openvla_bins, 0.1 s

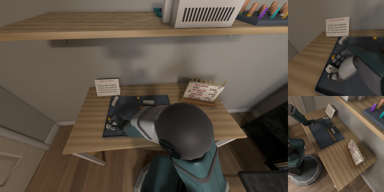R -229 200 663, -72 54 44, -1 -64 77, 38, tips 15 20 125, 24 73 126, 6 74 126. Base. Head 26 49. Camera 1437, 0 -66 -75

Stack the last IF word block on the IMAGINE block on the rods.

128 131 131 128 128 128 101 128 128 128 128 128 128 128 128 128 128 128 128 128 128
